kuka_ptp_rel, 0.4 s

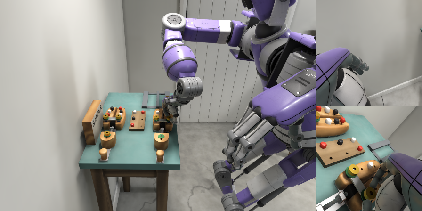R joints 128 5 -117 113 -99 100 -7, 398 -32 52, 0 0 -100, 43 -90 0, 15, tips 18 26 107, 18 66 108, 7 45 63, -10 43 56. L joints 130 120 -55 129 101 -92 21, 269 441 332, -1 0 -100, -98 -18 1, 96, tips 15 12 123, 21 -106 124, 4 -106 125, -13 -107 122. Torso joints 372. Base. Camera 438 709 573, 1 -85 -52, -100 -1 0

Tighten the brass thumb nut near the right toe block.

R: PTP_REL {A1 4.86, A2 9.10, A3 -7.81, A4 16.59, A5 -29.19, A6 -13.82, A7 -30.43}
R: GRIP(12.9)
R: SET_middle({middle_x -1.0, middle_y -0.5, middle_z 8.2})
R: SET_ring({ring_x 0.1, ring_y -2.3, ring_z 7.2})
L: PTP_REL {A1 0.00, A2 0.10, A3 -0.22, A4 0.07, A5 -0.08, A6 0.15, A7 -0.05}
SET_torso({t1 0.8})
